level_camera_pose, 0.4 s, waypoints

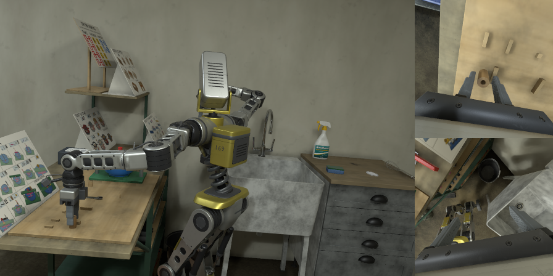R 18 282 1916, 0 100 0, 56 0 83, 110. L -419 536 1039, 0 100 0, -4 0 100, 38. Base. Camera 580, 2 20 98, 100 -9 0
R504571729500600500556500583110 L395634510500600500496500600038 B500500500

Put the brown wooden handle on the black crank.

L395634510500600500495500600000
